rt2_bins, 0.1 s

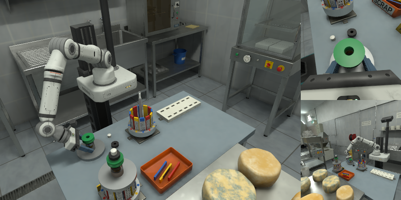R 487 -338 34, 26 66 -70, 93 -37 0, 60. Base. Camera 1273 -574 777, -66 52 -54, 64 77 -4

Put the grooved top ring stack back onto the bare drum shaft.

0 128 128 128 128 128 128 209 128 128 128
